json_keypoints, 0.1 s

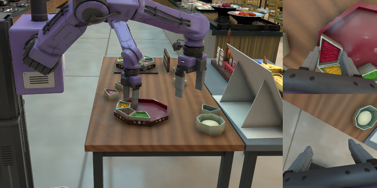R 550 -351 1029, 0 0 -100, 86 50 0, 94. L 415 15 844, -1 0 -100, 47 -88 0, 54. Base. Camera 175 -1286 1413, 20 90 -38, 98 -20 3
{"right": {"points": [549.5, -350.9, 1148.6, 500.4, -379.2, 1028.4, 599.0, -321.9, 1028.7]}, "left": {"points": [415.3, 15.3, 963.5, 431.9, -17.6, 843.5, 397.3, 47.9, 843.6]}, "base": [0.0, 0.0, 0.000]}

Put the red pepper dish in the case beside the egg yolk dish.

{"right": {"points": [549.7, -350.9, 1148.5, 500.6, -379.2, 1028.3, 599.1, -321.9, 1028.6]}, "left": {"points": [415.8, 15.1, 962.4, 436.3, -25.7, 842.3, 393.3, 55.8, 842.6]}}
